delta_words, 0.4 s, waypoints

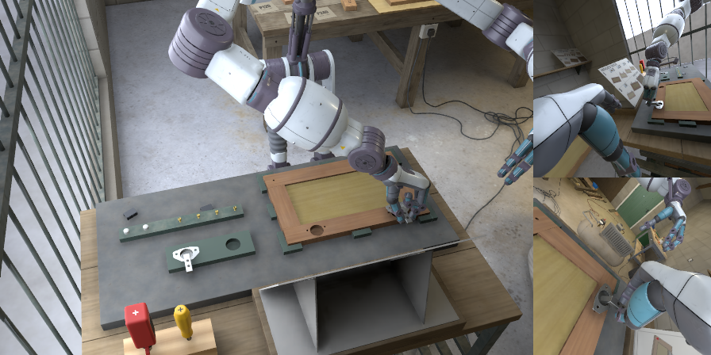R 362 993 815, 10 95 -29, 98 -4 19, 0, tips 21 44 153, 24 74 155, 9 56 79. L 626 889 892, -42 91 -7, 59 33 74, 119, tips 21 14 152, 30 -130 154, 6 -130 154. Base. Camera 1078, 0 72 69, 100 0 0

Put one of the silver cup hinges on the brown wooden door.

R right 1 down 5 near 3 tipaway 5 tipleft 1 close 1t503520493i503479492m500500500 L up 2 tipaway 0t500500500i500500500 B500500500
